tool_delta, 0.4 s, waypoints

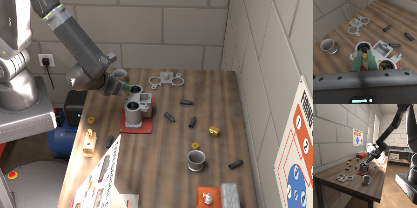R -105 902 1107, 56 63 54, 70 -1 -72, 11. Base. Camera 1028, 0 67 75, 100 0 0

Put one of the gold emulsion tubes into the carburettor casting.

R492500506500500500489 B500500500
